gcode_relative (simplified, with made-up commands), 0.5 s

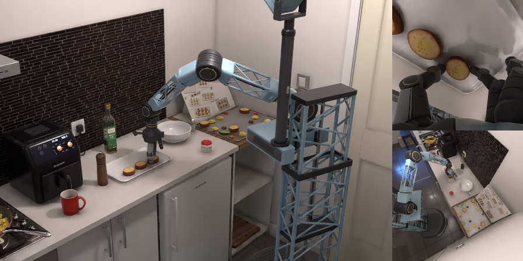R 542 583 38, 1 1 -100, 82 -57 0, 55, tips 0 -40 175, 30 110 168, 0 38 178, -30 113 167. Camera -1778 1578 1354, 80 -43 -42, -48 -88 0

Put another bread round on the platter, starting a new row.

G91 G1 X0.5 Y-1.0 Z9.6 A0.0 B0.0 C0.0 S68.3
M100 (thumb) 0.0 -3.4 0.0
M100 (index) 0.0 13.5 -9.9
M100 (middle) 0.0 3.0 0.0
M100 (ring) 0.0 9.9 -7.8
